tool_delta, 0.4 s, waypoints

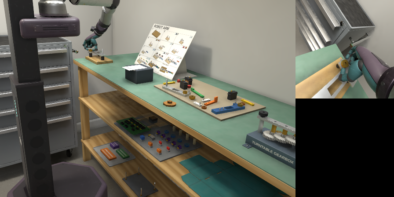R -388 393 1921, 0 100 0, -90 0 43, 22, tips 17 21 107, 17 73 108, 6 44 74, -10 40 66, -22 39 60. Base. Camera 1301, 1 36 93, 100 -4 0

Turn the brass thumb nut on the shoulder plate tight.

R501501500500500500495t500503500i501494500m500500500r500500500l500500500 B500500500
